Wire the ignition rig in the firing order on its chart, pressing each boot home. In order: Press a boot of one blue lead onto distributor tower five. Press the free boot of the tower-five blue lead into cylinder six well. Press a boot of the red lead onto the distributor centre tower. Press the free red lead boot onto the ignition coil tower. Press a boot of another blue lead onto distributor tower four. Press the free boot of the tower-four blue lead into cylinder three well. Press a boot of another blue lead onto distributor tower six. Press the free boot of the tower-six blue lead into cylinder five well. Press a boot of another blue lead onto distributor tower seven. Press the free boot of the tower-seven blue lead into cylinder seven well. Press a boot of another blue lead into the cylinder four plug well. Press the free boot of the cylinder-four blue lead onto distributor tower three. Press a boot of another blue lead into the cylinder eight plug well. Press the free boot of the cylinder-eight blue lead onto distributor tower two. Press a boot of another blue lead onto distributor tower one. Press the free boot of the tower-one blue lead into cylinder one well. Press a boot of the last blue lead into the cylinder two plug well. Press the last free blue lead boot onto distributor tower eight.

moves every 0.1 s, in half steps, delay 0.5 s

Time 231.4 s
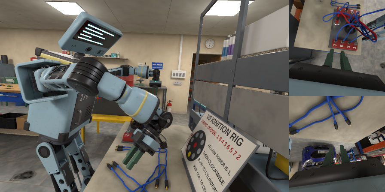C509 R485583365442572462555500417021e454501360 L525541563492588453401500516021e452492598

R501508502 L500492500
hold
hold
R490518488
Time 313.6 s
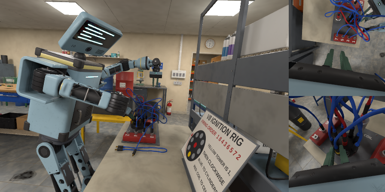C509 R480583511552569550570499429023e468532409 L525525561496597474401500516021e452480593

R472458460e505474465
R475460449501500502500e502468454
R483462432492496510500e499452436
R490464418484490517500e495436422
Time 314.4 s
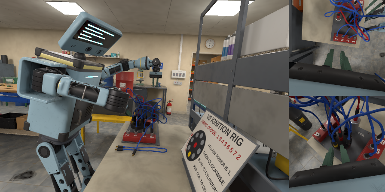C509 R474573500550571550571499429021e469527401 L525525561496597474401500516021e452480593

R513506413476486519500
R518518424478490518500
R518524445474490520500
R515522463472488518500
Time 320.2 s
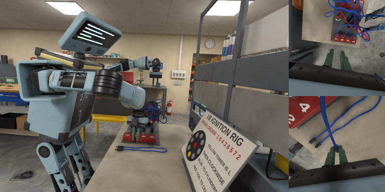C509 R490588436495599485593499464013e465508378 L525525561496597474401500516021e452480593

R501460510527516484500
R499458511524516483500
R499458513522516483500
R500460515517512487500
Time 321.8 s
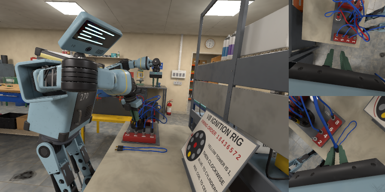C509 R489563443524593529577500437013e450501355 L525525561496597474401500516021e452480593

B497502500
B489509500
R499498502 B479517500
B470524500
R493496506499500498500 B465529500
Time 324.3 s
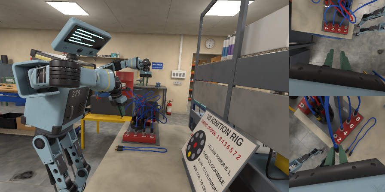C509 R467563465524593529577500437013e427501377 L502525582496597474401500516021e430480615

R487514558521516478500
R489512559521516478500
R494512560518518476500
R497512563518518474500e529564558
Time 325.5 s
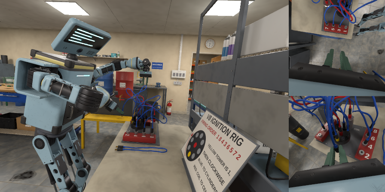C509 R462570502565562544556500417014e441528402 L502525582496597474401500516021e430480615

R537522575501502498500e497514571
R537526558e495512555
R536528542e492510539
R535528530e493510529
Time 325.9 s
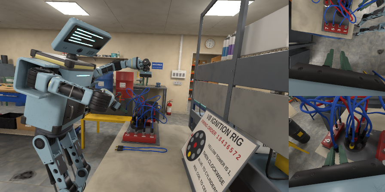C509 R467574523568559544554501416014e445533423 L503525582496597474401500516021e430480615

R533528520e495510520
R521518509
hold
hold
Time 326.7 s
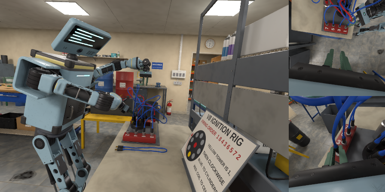C509 R481584545569557543553501415014e443538444 L503525582496597474401500516021e430480615

hold
hold
hold
hold
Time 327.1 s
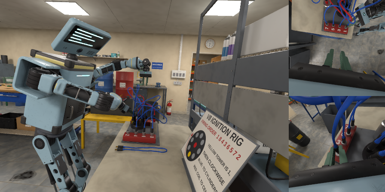C509 R480584545569558543553501415014e443538444 L503525582496597474401500516021e430480615

R501508502
R501518502
R501520502
R501518502
R500518500
R500522500
R500526500
R500526500
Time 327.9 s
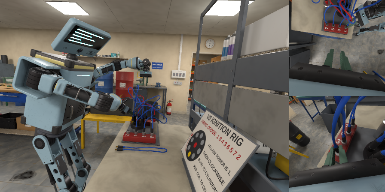C509 R481586545569558543553501415014e443540445 L503525582496597474401500516021e430480615

R502524499
hold
R500508500e502492501
R500500500
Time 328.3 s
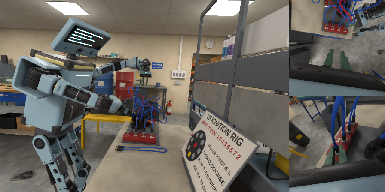C509 R480589545570557544552501415014e442542445 L502525582496597474401500516021e430480615

R500498500
hold
hold
hold
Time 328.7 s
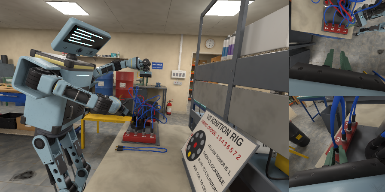C509 R480590545570556544553501415014e441543445 L502525582496597474401500516021e430480615

R500496500500500500510
R500496500500500500508
hold
R499502498
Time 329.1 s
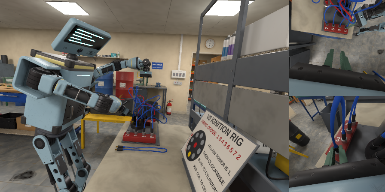C509 R481590545569558543553501415014e442542445 L503525582496597474401500516021e430480615

R497500497
R482486488
R467472478
R460466468
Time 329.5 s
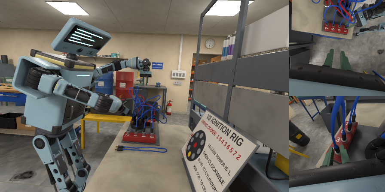C509 R481589545569558543553501415022e442541446 L502525582496597474401500516021e430480615

R457466458e510484462
R455464442496506507500e511478458
R453464428492512515500e511476456
R454464417489516520500e508476454
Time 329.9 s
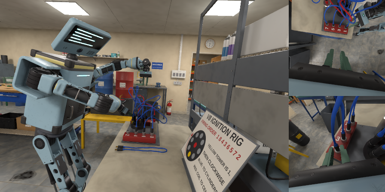C509 R478587543569558543553501415022e442541444 L503525582496597474401500516021e430480615

R458468410489516522500e505478451
R466474406489514520500e500478440
R472482406491514519500e497482437
R482488420490512525500e496482447
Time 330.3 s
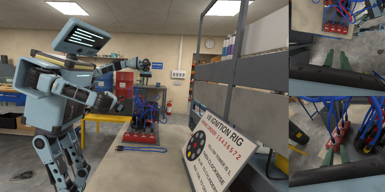C509 R468579532568561540550501413022e444538435 L503525582496597474401500516021e430480615

R488496435488512530500
R495496445486512533500
R497498451487510535500
R497500453489510536500
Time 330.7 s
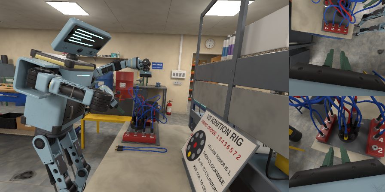C509 R460573512562573528541500409022e445533423 L502525582496597474401500516021e430480615

R497500451491512534500
R499502451491512534500
R499502452491510536500e493490475
R501504452493510535500e493492475
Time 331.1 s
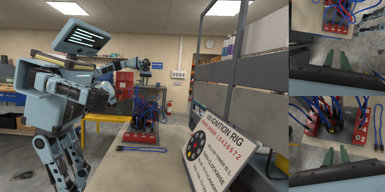C509 R458571498546587516533500405022e444530413 L503525582496597474401500516021e430480615

R503506449495510533500e491498475
R508516440494508531500
R515518434495508528500
R515522440496508532500
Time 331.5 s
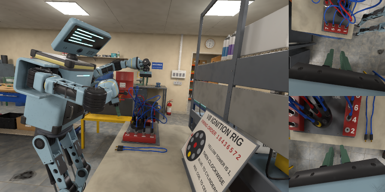C509 R457572486519598505524500403022e443528406 L502525582496597474401500516021e430480615

R516522452495508535500
R517524462495508535500e504494505
R518524468495508535500e509484510
R520522467495508535500e511484518
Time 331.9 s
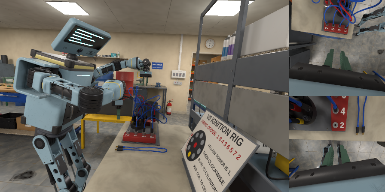C509 R459574475499600500518500402022e441528401 L503525582496597474401500516021e430480615

R520524467497506534500e513490523
R520524467497506534500e512492530
R519526470498508536500e515498537
R519524470499508534500e515502546
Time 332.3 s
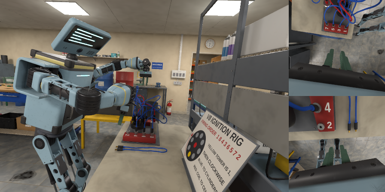C509 R463579465472596497512501401022e439529398 L503525582496597474401500516021e430480615

R519530470500508531500e514510552
R517540470501506525500 L500498500
R513554473498504517500
R510554483
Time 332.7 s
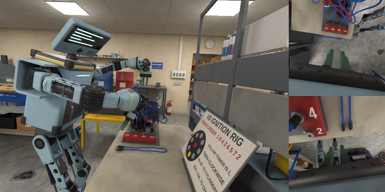C509 R467584457447585497506500400022e442526404 L502525582496597474401500516021e430480615

R504548493
R501530498
hold
R500502500500500500500
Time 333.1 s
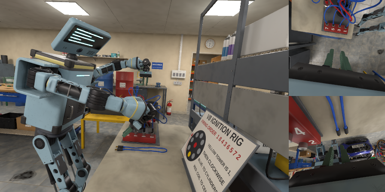C509 R471592451430571500501501400022e445529415 L503525582496597474401500516021e430480615

hold
hold
R486516495500496500497
R473532493499494498500
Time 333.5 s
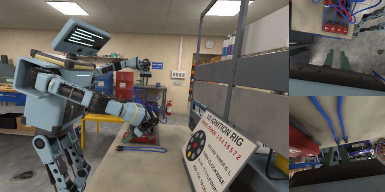C509 R473600449429570500500500400022e444535422 L502525582496597474401500516021e430480615

R478536494
R491530496
R496518499
hold
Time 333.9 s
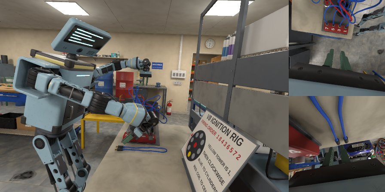C509 R472601449429570500501500400020e444535422 L503525582496597474401500516021e430480615

hold
R500502500500500500482
hold
hold
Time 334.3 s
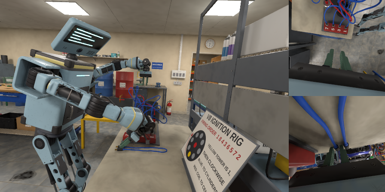C509 R468608448429570498503500400019e443539419 L502525582496597474401500516021e430480615

hold
hold
hold
R502474499500500494500
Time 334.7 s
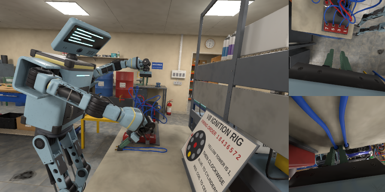C509 R468608448429571498503500400014e443539419 L502525582496597474401500516021e430480615

R506448500501500487500e503456445
R513432503500500484500
R515436508500500479500
R515452508501498473500
R510472506500496471500
R507482504502494468500
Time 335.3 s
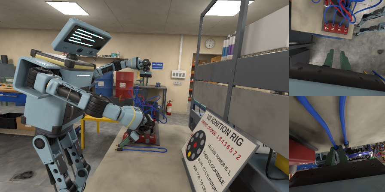C509 R468604448432573498503500400013e443538416 L503525582496597474401500516021e430480615

R510482506503494466500
R510484506504496468500
R510486506502496468500e487474468
R510486506502496468500
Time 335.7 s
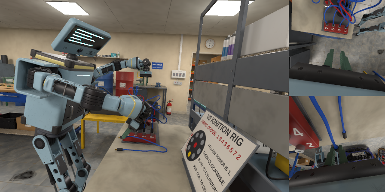C509 R471592450446584497504500400013e443527405 L503525582496597474401500516021e430480615

R510484508503496466500
R508486508503496466500
R508486508504496468500
R507486510504496468500
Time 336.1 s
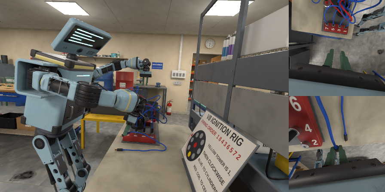C509 R473589451468595498508500400013e440522396 L502525582496597474401500516021e430480615

R508486512504494468500
R506482521504492470500
R504478530505492472500e499486496
R502480531505490472500
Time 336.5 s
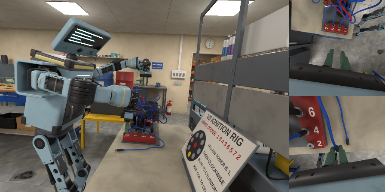C509 R475586453493600499512500401013e437517390 L503525582496597474401500516021e430480615

R500486529505486472500
R497490526507484471500
R494492524507484471500
R494492524507484471500
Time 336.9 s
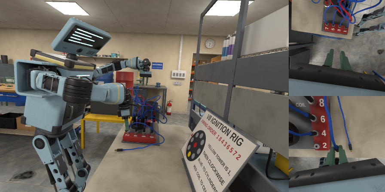C509 R476582457517599503516500401013e434516386 L503525582496597474401500516021e430480615

R495492526508484471500
R495492526511486472500
R493494527511486472500
R495494526510486475500
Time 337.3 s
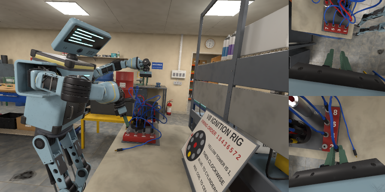C509 R476579463537592511527500404013e434515384 L503525582496597474401500516021e430480615

R496498524509486479500
R499508527508490483500e499520504
R504520530505494488500
R509532525502496493500
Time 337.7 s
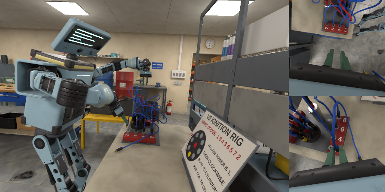C509 R474577469554581522538500407013e431518382 L503525582496597474401500516021e430480615

R513536515
R508524508
hold
hold
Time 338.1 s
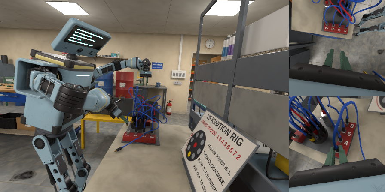C509 R473578475563571532546500411013e430523381 L502525582496597474401500516021e430480615

hold
hold
hold
hold
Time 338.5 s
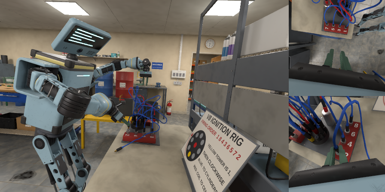C509 R475583478564569534547500412013e431529384 L503525582496597474401500516021e430480615

hold
hold
hold
hold
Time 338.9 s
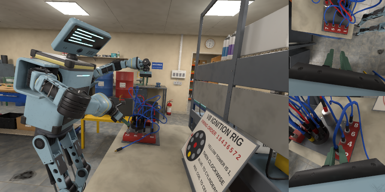C509 R475583478564569534547500412013e431529384 L503525582496597474401500516021e430480615

hold
hold
hold
hold
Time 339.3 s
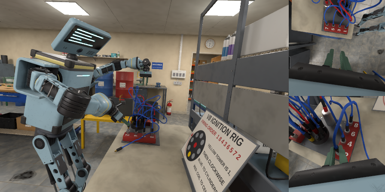C509 R475583478564569534547500412013e431529384 L503525582496597474401500516021e430480615

R500510500
R500520500
R500522500
R500518500
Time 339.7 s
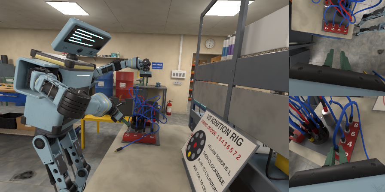C509 R475583478564569534547500412013e431529384 L503525582496597474401500516021e430480615

R498518501
R499524498
R499532498
R502532499e502508506
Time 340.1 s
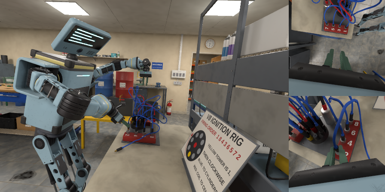C509 R475586478564569534547500412013e431530384 L503525582496597474401500516021e430480615

R502524499
R500516500
R500508500
R500500500
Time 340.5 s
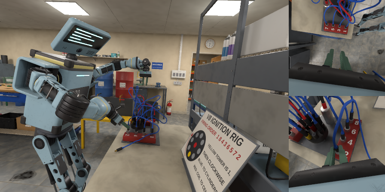C509 R475589478565568534547500412013e430533384 L502525582496597474401500516021e430480615

R500498500
hold
hold
hold
